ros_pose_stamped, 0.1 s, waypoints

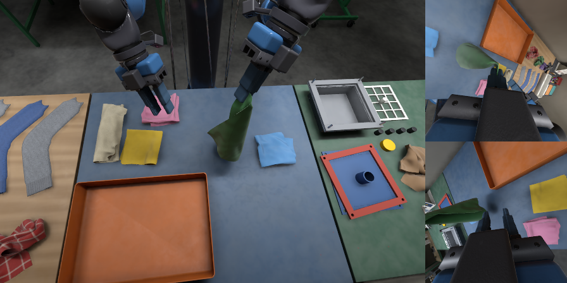R 473 -96 283, 41 35 -84, -9 -90 -42, 30. L 494 92 379, 41 -38 -83, 26 -82 51, 2. Base. Camera 738 10 704, -39 5 -92, 0 100 6
right_pose: {position: {x: 0.4727, y: -0.0956, z: 0.2827}, orientation: {x: -0.956, y: 0.089, z: -0.196, w: 0.200}}
right_gripper: {position: 0.0302}
left_pose: {position: {x: 0.4937, y: 0.0918, z: 0.3787}, orientation: {x: 0.938, y: 0.184, z: 0.175, w: 0.237}}
left_gripper: {position: 0.0019}
base: {forward: 0.0000, left: 0.0000, turn_left: 0.000}

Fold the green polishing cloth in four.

right_pose: {position: {x: 0.4671, y: -0.1009, z: 0.2729}, orientation: {x: -0.956, y: 0.025, z: -0.225, w: 0.184}}
right_gripper: {position: 0.0310}
left_pose: {position: {x: 0.4939, y: 0.0918, z: 0.3834}, orientation: {x: 0.928, y: 0.220, z: 0.162, w: 0.254}}
left_gripper: {position: 0.0001}
base: {forward: 0.0002, left: 0.0000, turn_left: 0.000}
